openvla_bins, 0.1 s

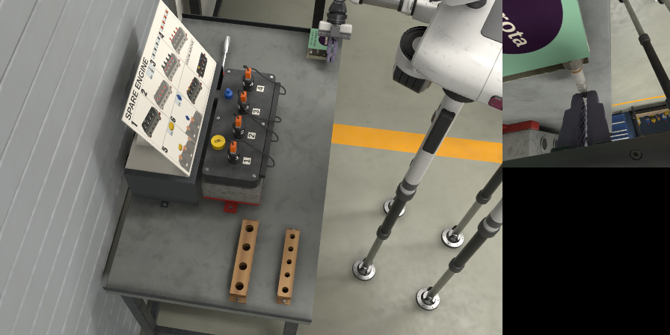R 275 -378 2076, -11 94 33, 99 14 -8, 4. Base. Camera 1681, 0 -48 -87

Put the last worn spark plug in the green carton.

129 126 131 135 129 128 15 128 128 128
